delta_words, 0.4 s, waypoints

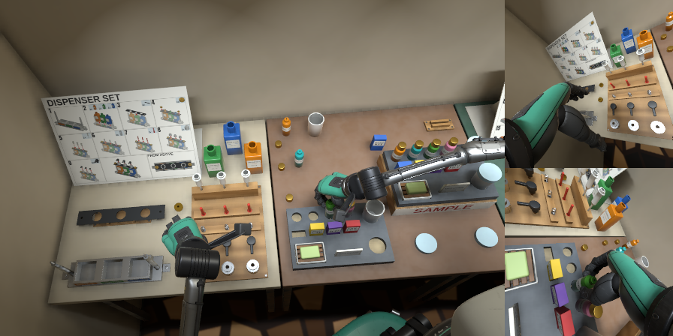R 163 972 432, 12 99 -9, -74 14 65, 21, tips 15 29 124, 24 63 125, 6 66 125, -10 43 56, -22 42 51. L -174 815 271, -1 100 0, 53 1 -85, 96, tips 15 12 123, 21 -106 124, 4 -106 125, -13 -107 122, -28 -104 102. Base. Camera 1056, -5 87 50, 100 6 0

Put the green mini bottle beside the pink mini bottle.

R left 1 down 2 away 1 tipaway 1 tipleft 1 close 15t501508498i499496499m500496499r500500500l501499500 L right 0
